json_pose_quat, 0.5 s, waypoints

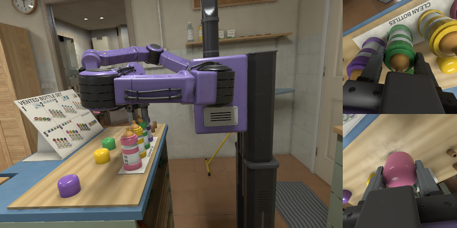R 559 -79 195, 0 0 -100, -42 -91 0, 56. L 357 2 121, 0 0 -100, 57 82 0, 57. Base. Camera 137 784 344, 10 -97 -23, -99 -8 -8
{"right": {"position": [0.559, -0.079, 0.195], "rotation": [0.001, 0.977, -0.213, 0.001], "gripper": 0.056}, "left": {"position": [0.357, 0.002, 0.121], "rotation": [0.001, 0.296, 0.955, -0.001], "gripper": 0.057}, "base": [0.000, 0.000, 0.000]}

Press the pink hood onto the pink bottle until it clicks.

{"right": {"position": [0.560, -0.079, 0.194], "gripper": 0.046}, "left": {"position": [0.358, 0.002, 0.110], "rotation": [-0.001, 0.615, 0.788, -0.001], "gripper": 0.047}}
